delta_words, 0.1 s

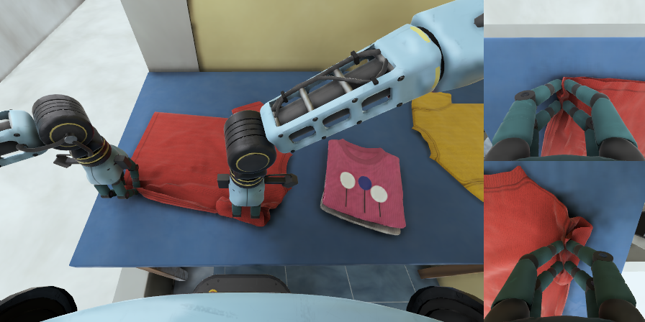R 9 447 182, -1 100 0, -1 0 -100, 0, tips 18 -7 132, 19 9 132, -19 7 133, -19 -9 133. L -279 459 232, 0 100 0, 0 0 100, 0, tips 19 6 132, 19 -10 132, -19 -11 131, -19 4 131. Base. Head 0 56. Camera 478, 0 83 56, 100 0 0

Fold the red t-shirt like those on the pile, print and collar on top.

R up 2 close 1t500527482i500461471m500463470r500538471 L right 0t500470479i500543466m500540470r500462467 B500500500
